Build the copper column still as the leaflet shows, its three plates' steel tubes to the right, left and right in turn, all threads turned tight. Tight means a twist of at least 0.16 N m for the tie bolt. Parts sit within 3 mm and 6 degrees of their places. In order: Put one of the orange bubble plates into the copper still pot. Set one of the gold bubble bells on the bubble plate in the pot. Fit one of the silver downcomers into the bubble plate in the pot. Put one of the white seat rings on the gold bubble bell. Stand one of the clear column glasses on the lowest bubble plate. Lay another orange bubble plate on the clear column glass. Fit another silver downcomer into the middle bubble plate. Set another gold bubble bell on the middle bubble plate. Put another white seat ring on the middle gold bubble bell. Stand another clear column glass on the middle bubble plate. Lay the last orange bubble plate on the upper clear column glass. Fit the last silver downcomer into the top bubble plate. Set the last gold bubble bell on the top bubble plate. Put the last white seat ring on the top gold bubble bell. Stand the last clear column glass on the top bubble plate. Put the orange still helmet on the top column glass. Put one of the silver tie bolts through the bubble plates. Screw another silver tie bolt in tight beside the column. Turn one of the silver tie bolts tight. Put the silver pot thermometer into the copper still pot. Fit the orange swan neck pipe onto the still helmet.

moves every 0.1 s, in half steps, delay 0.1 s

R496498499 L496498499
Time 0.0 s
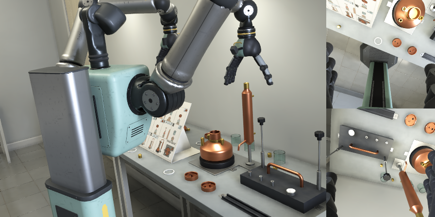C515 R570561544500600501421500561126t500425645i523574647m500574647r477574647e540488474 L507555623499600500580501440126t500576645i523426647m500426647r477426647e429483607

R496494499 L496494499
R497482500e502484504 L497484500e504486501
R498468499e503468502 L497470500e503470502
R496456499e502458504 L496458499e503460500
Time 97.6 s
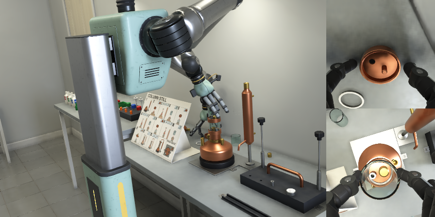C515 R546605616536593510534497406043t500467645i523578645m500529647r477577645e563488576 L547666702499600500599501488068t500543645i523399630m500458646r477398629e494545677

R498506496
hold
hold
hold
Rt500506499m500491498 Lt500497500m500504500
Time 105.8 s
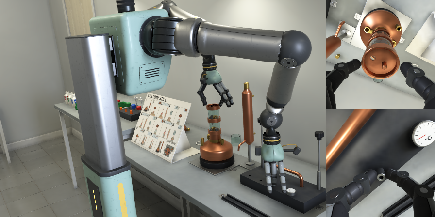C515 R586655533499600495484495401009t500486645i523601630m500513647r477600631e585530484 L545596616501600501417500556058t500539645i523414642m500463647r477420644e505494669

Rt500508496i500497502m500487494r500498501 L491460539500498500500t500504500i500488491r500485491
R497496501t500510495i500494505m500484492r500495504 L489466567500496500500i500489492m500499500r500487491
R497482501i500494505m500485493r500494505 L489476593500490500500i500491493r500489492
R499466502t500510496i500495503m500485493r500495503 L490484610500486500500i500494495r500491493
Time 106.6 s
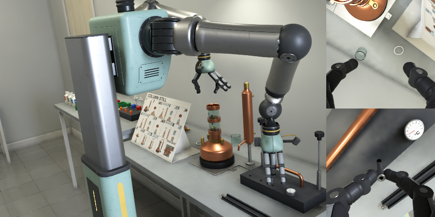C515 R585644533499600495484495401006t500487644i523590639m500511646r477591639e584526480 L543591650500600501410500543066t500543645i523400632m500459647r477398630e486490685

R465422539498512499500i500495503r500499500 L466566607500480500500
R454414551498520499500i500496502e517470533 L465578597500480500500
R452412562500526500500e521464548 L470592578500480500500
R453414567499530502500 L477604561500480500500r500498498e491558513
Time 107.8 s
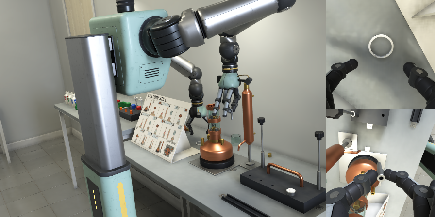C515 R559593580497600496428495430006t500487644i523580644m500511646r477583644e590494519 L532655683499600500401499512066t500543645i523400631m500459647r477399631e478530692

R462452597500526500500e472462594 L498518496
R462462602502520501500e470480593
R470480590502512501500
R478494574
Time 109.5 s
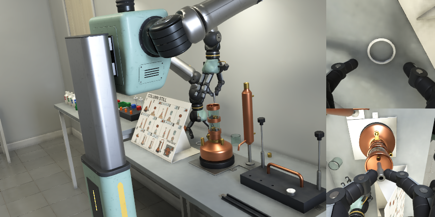C515 R548585613496600497417495445006t500487644i523580644m500511646r477583644e579486552 L532659683500600500401500512066t500543645i523400631m500459647r477399631e480534691

hold
R499512494502500501500 Lt500497500i500498498m500504500r500498498
R499524494505500503500 Lt500493500m500505500
R501526496 Lt500490500m500505500
R501522496 Lt500495500m500505500r500498498
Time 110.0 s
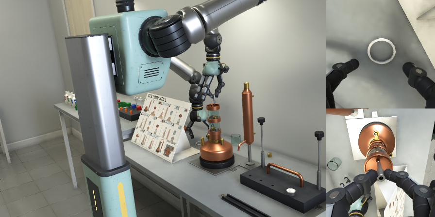C515 R548588613495600499417495445006t500487644i523580644m500511646r477583644e580488551 L532659683500600500401500512061t500541645i523400632m500462647r477399631e480534691

R499518497 Lt500495500m500505500
R498514499 Lt500499500m500501500
R498514496 L498498499t500495499i500498498m500506499r500498498
R498516496 Lt500498500i500497497m500501500
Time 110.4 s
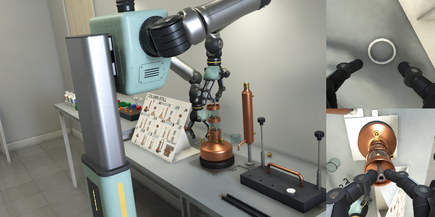C515 R548592613494600499417495445006t500487644i523580644m500511646r477583644e581491552 L532659683500600500401499512050t500535645i523401632m500466647r477400632e480534691

R499516497 Lt500497500m500504500
R499512497 Lt500500501i500497498m500500501r500496496
R499506497 Lt500501500r500496496
Lt500501500i500496497
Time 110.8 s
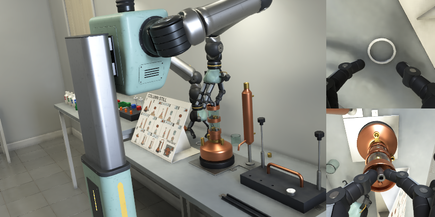C515 R548596613494600499417495445006t500487644i523580644m500511646r477583644e581493552 L532659683500600500401499512045t500532645i523401632m500469647r477401632e480534691

Lr500497498
hold
Rt500507497i500499500m500488495r500504497 Lr500497497
Rt500502499m500496499r500502499
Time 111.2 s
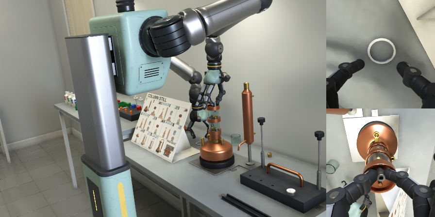C515 R548596613494600499417495445006t500487644i523580644m500511646r477583644e581494552 L532659683500600500401499512047t500533645i523398630m500469647r477399631e480534691

Rt500499500i500501500m500501500r500501500 Lr500499499
Ri500501500
Rt500499500
Rt500499500m500500499
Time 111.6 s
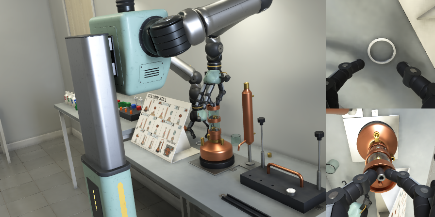C515 R548596613494600499417495445010t500486644i523581644m500513646r477583643e581494552 L532659683500600500401499512047t500533645i523399630m500469647r477397629e480534691

R499496497t500496500i500504498m500503500r500503498
R499484497t500492500i500510494m500508500r500508495
R497470498t500492500i500512492r500513491
R490464501i500512492r500513491
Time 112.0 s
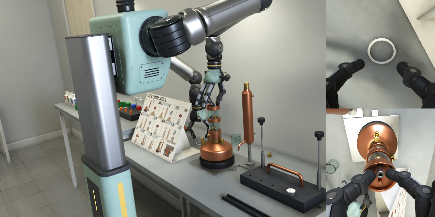C515 R548595613494600499417495445016t500482645i523584643m500516646r477586642e581493552 L532659683499600500401499512047t500533645i523399630m500469647r477397629e480534691

R481466507i500512491r500509493e487476508
R469478522500502500500i500510492r500507494
R466490537500504500500
R486492546502506501500i500504497r500503497
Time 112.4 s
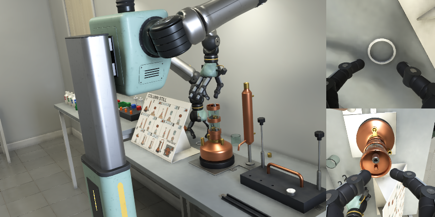C515 R544588616494600500416495445026t500477645i523599632m500521646r477599632e579489554 L532659683499600500401499512047t500533645i523399630m500469647r477397629e480534691

R519488551502510501500
R554480550503516502500r500503497
R580472545505522503500
R599470539506528502500
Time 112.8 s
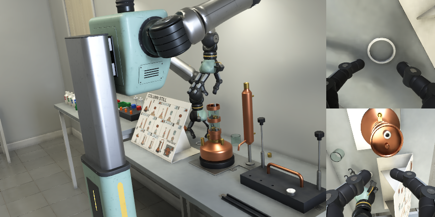C515 R548586627493600501412495452027t500477645i523603629m500521646r477600632e576489560 L532659683500600500401500512047t500533645i523399630m500469647r477397629e480534691

R611472535506532502500e504496491
R615480525508532503500
R614488515509532501500
R613508495507532500500
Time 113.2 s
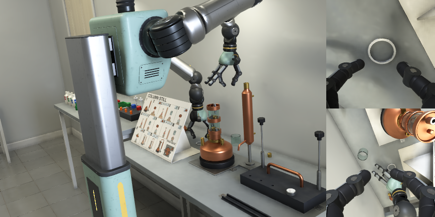C515 R571580635492599507404494473027t500477645i523603629m500521646r477600632e577489557 L532659683500600500401500512047t500533645i523399630m500469647r477397629e480534691

R605528478507530500500
R589554463507530500500
R570576452507532500500
R552594450508532498500
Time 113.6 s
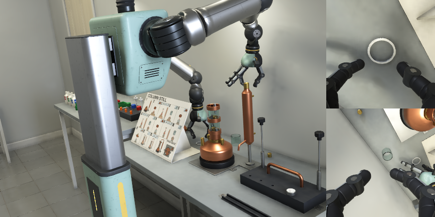C515 R595586632493599514400494496027t500477645i523603629m500521646r477600632e583495551 L532659683500600500401499512047t500533645i523399630m500469647r477397629e479534691

R537602455508530498500e526562457
R524608463506528499500
R515610469506524499500
R509614475504518498500
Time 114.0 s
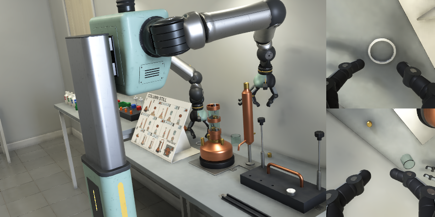C515 R604609622498598519402494519027t500477645i523603629m500521646r477600632e588509541 L532659683500600500401499512047t500533645i523399630m500469647r477397629e480534691

R509616479503510499500
R505616484
R503612488
R500596493501500498500e481560528
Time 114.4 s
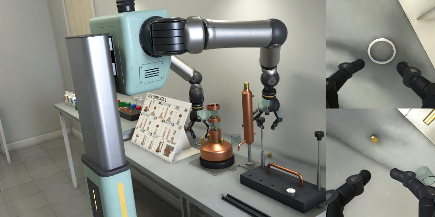C515 R607635618499598521404493528027t500477645i523603629m500521646r477600632e588526541 L532659683500600500401499512047t500533645i523399630m500469647r477397629e480534691

R499576494
R497554498
R498534499
R498518499
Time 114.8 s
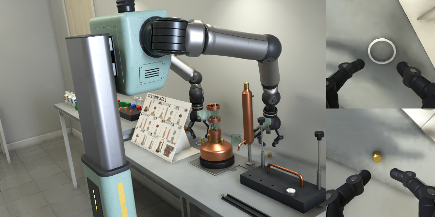C515 R607653617500598521404494528027t500477645i523603629m500521646r477600632e585537545 L532659683500600500401499512047t500533645i523399630m500469647r477397629e479534691

hold
hold
hold
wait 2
R498496499
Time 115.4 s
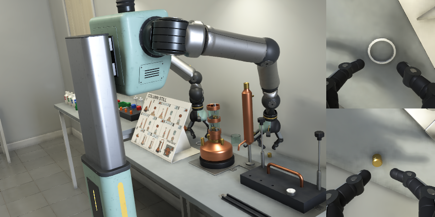C515 R607656617500598522404494527027t500477645i523603629m500521646r477600632e584539546 L532659683500600500401499512047t500533645i523399630m500469647r477397629e480534691

hold
hold
hold
R499510497
R502522497500498500500
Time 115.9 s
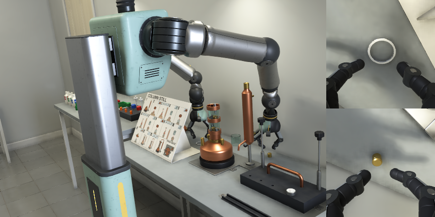C515 R607655617500598522404494527027t500477645i523603629m500521646r477600632e584539546 L532659683499600500401499512047t500533645i523399630m500469647r477397629e480534691

R501530498
R501534498
R499526497
R498514499
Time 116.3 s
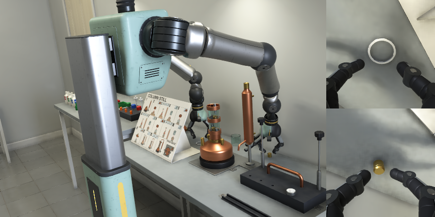C515 R608662617500598521404494527027t500477645i523603629m500521646r477600632e581543548 L532659683499600500401499512047t500533645i523399630m500469647r477397629e480534691

R498504499
hold
hold
Rt500501500m500499500r500503497
Rt500504500m500496500
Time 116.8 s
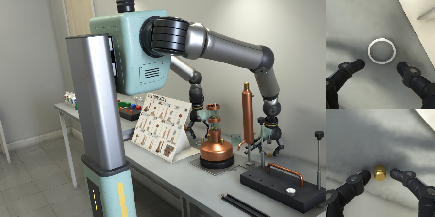C515 R608664617500598521404494527027t500477645i523603629m500521646r477600632e580545549 L532659683500600500401499512047t500533645i523399630m500469647r477397629e480534691

hold
Rt500504500m500496500r500503497
Rt500504500m500496500
Rt500504500m500496500
Rt500504500m500496500
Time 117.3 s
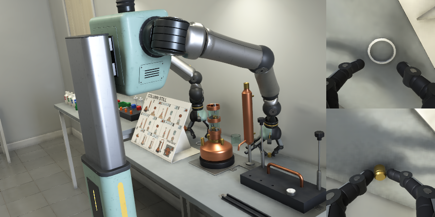C515 R608664617500598521404494527017t500481645i523603629m500516646r477599632e580545549 L532659683500600500401499512047t500533645i523399630m500469647r477397629e480534691

Rt500499500m500499500
Rt500503499i500499501m500494498r500503498
Rt500507497i500496503m500488495r500499500
R498482496t500510496i500492506m500485493r500496504
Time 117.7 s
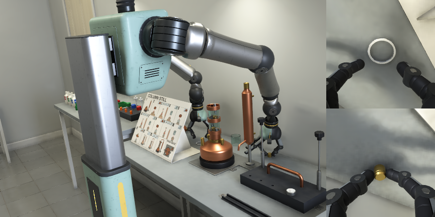C515 R608664617500598521404494527014t500482645i523602630m500514646r477600632e580545549 L532659683499600500401499512047t500533645i523399630m500469647r477397629e480534691

R498462496m500486494r500494505
R500438500t500510496i500494505r500494505
R498420499i500493504r500493505
R499396502i500493504r500494504e524428482
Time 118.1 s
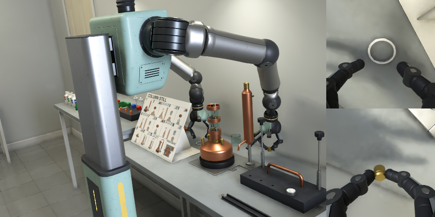C515 R608654617500598522404494527012t500483644i523594636m500513645r477594637e583540546 L532659683499600500401499512047t500533645i523399630m500469647r477397629e480534691

R496384502i500493504r500495503
R497376505i500493504r500495503
R495376508i500494504r500495503
R492376516i500493503r500495503
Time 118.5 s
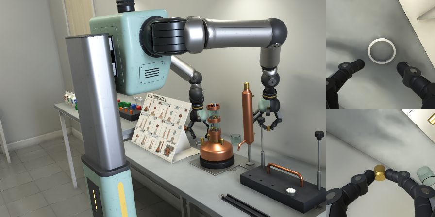C515 R607629619500598522404494527012t500483644i523585641m500513646r477587641e589523540 L532659683499600500401499512047t500533645i523399630m500469647r477397629e480534691

R490376519500498500500i500494503r500496502
R485376526500494500500e492430516
R480380535499486502500
R467392543499474502500r500498501
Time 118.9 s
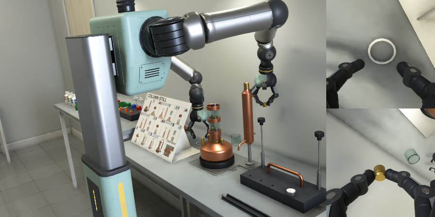C515 R605602624499598522403494523012t500483644i523579645m500513646r477582643e589508539 L532659683499600500401499512047t500533645i523399630m500469647r477397629e480534691

R453402546500464500500
R432422542500460500500
R413444531500458500500
R395466510500456500500
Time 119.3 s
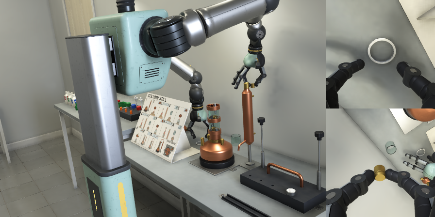C515 R593583634493598521400494497012t500483644i523578645m500513646r477581644e585495546 L532659683499600500401499512047t500533645i523399630m500469647r477397629e480534691

R382482490500456500500e491476506
R380498472500456500500e496484499
R383506459500456500500e499492494
R387514450499458502500e503500492
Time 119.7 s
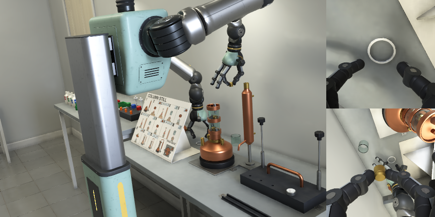C515 R567580632488598517407495463012t500483644i523578645m500513646r477581644e583490547 L532659683500600500401499512047t500533645i523399630m500469647r477397629e480533691

R399518446501466503500e504502491
R421524441501478503500e509508482
R451524444500490500500e513516480
R475526457
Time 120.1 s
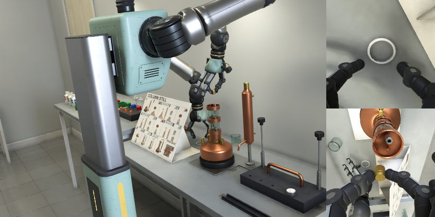C515 R547584620484598514417494444012t500483644i523578645m500513646r477581644e584490544 L532659683500600500401500512047t500533645i523399630m500469647r477397629e480534691

R495526475
R500516488
R501504496499500502500
hold
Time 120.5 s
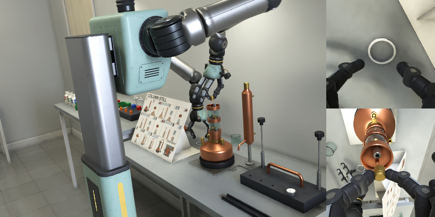C515 R546589616484598514418494444012t500483644i523578645m500513646r477581644e586493542 L532659683499600500401499512047t500533645i523399630m500469647r477397629e480534691

hold
R497510501 L497516491
R497522505501500498500 L495532485
R498524503 L497532491
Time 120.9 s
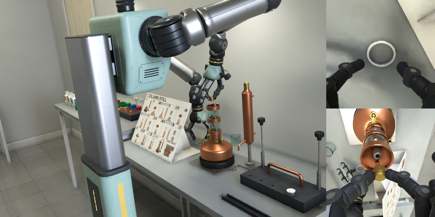C515 R546591616483598514418494444012t500483644i523578645m500513646r477581644e586494542 L531662681499600500401499512047t500533645i523399630m500469647r477397629e480535690

R499518502 L499524497e501526491
R498516499 L498514499
R498512499
R499508497 Lt500499500
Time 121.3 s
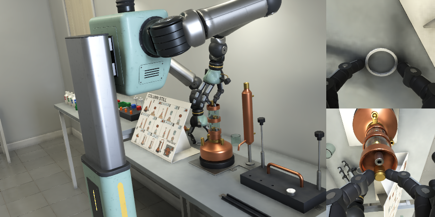C515 R546595617484598514418495444012t500483644i523578645m500513646r477581644e586497544 L532666681500600500401500512046t500533645i523399630m500469647r477397629e480539689

R499502497
Lm500500499
hold
Rt500508498m500490497r500499500 Lt500498500m500502500
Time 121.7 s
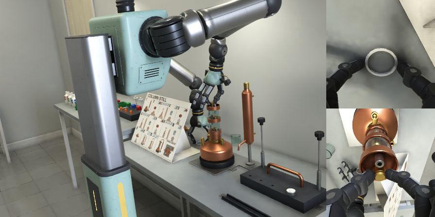C515 R546596617484598514418495444012t500483644i523578645m500513646r477581644e586498544 L531666681500600500401500512046t500533645i523399630m500469646r477397629e480539689

Rt500503499m500496499 L497500498t500495500m500504500
Rt500499500m500500499r500501500 L498498499498500499500
Rm500500499r500501500 Lt500495500m500505500
Rt500499500 Lt500499500m500501500
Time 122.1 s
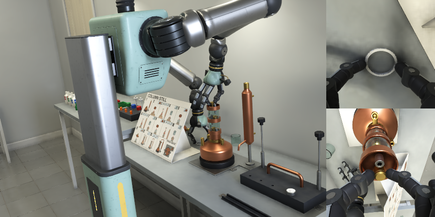C515 R546596617484598514418495444015t500482644i523578645m500515646r477581644e586498544 L531666681499600500401499512041t500530645i523399630m500472646r477397629e480539689

Rt500499500m500501500 Lt500496499i500500499m500506499r500502502
R499496497t500497500m500503500 Lt500495499i500502502m500508498r500506505
R499482497t500492500i500508496m500509500r500507496 Lt500494499i500503502m500509498
R500464500502502501500t500489500i500514492m500511500r500512493 Lt500494499i500502502r500506505
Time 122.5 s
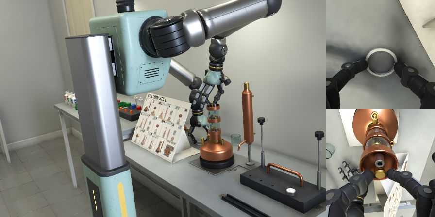C515 R546595617484598514418495444019t500480644i523578645m500517646r477581644e586498544 L531666681500600499401500512036t500528645i523401633m500475646r477401632e480539689

R510450507502506501500t500487500i500514492m500513500r500516489 Lt500494499i500502502m500508499r500506505
R525444516502514501500t500487501i500513491m500512501r500514490e496468488 L497498498t500494499i500505504m500508498r500506505
R547438533506536502500t500489501i500511492m500511501r500508493 L497486498i500504503m500509498
R564440544509556501500t500493500i500509493r500506495 L498468499t500494498i500504503m500510497r500502501
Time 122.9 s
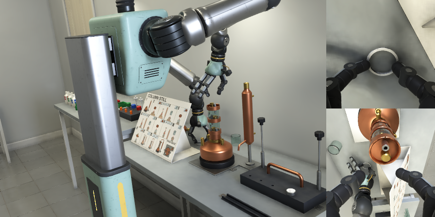C515 R550584620484597517413495451047t500467645i523594635m500531646r477598633e585492541 L531665681500600499401500512031t500525644i523406636m500477646r477407637e480539689

R578456549512566500500 L501444498t500493498m500511497
R587466557514572500500i500503497 L501420496t500492497i500501501m500512496r500501501
R590480556513572499500r500501499 L498398496i500501501
R584490555511566498500e494506527 L496386495i500501501r500499499e482432520
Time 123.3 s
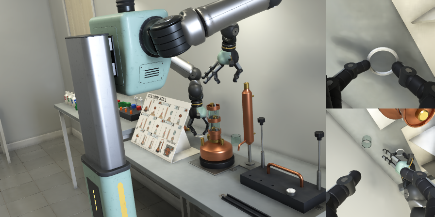C515 R568575632496595531400496500057t500462645i523601630m500537647r477602630e586491538 L531651681500600500401500512030t500526644i523409639m500477646r477411640e476532693

R578494553511556495500 L496378495500504500500t500492498e485428516
R570494546508544496500 L497372493499510502500e481430514
R550496533505526496500 L497376491501528503500i500501500r500504502e483434508
R535496520504512498500 L498380489502550501500e490430501
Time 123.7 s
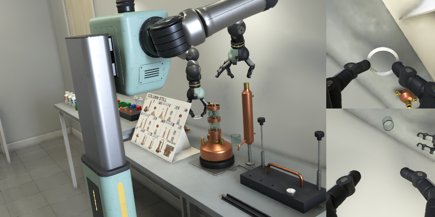C515 R585574643511593535407496537057t500461645i523602629m500537647r477602629e584492544 L531625680500600500402500518030t500526644i523411640m500477646r477411640e470517697

R516498508 L497392486500562500500i500502501r500505503e492436497
L497408483499566502500i500505503r500505503e493444496
L497412483502568501500e498448492
L498414482502570501500e497448491
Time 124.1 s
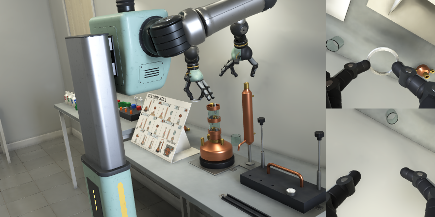C515 R588574646512593536408497540057t500461645i523602629m500537647r477602629e584493547 L531603678500600500421500561030t500526644i523414642m500477646r477417643e466503697

L497414479500570500500e496446488
L496416473500568500500e499432480
L496418466502568501500e500432478
L494422458502570501500e503444478
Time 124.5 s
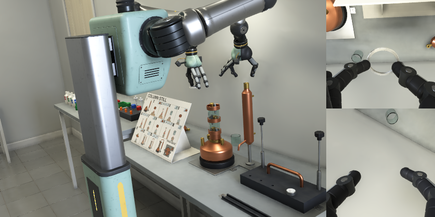C515 R588574646512593536408497540057t500461645i523602629m500537647r477602629e584493547 L530584673500600500463500593030t500526644i523417643m500477646r477419644e464489695

L496432445500570500500e507452478
L498442434500568500500e514442468
L500458423500568500500e524446463
L503472416500570500500e535462465
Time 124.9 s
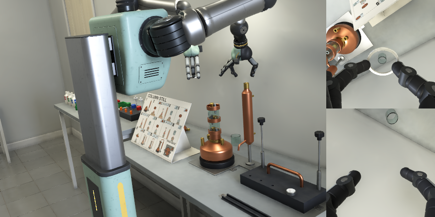C515 R588574646512593536408497540057t500461645i523602629m500537647r477602629e584493547 L530570661501600500515499599030t500526644i523417643m500477646r477419644e464477689

L509486413500568500500e545476467
L516496410500570500500
L524512408500568500500
L533530407500562500500
